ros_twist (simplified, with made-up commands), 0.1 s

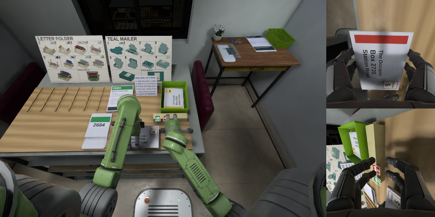R 469 -41 72, 72 1 -69, -69 -1 -72, 22, tips 19 -19 147, 18 19 147, -18 19 147, -18 -19 146. L 397 138 66, 0 6 -100, 100 0 0, 115, tips 18 66 147, 18 -65 147, -18 -65 147, -18 66 147. Base. Head 0 55. Camera 104 0 726, 57 0 -82, 0 -100 0

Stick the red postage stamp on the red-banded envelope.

right_twist: {linear: {x: 0.045, y: 0.003, z: -0.016}, angular: {x: 0.00, y: -0.05, z: 0.01}}
right_gripper: {position: 0.022}
right_thumb: {thumb_x: 0.000, thumb_y: 0.000, thumb_z: 0.000}
right_index: {index_x: 0.000, index_y: 0.000, index_z: 0.000}
right_middle: {middle_x: 0.000, middle_y: 0.000, middle_z: 0.000}
right_ring: {ring_x: 0.000, ring_y: 0.000, ring_z: 0.000}
left_twist: {linear: {x: 0.000, y: 0.000, z: 0.000}, angular: {x: 0.00, y: 0.00, z: 0.00}}
left_gripper: {position: 0.100}
left_thumb: {thumb_x: 0.000, thumb_y: 0.000, thumb_z: 0.000}
left_index: {index_x: 0.000, index_y: 0.000, index_z: 0.000}
left_middle: {middle_x: 0.000, middle_y: 0.000, middle_z: 0.000}
left_ring: {ring_x: 0.000, ring_y: 0.000, ring_z: 0.000}
cmd_vel: {linear: {x: 0.000, y: 0.000}, angular: {z: 0.00}}
head: {pan: 0.00, tilt: 0.00}
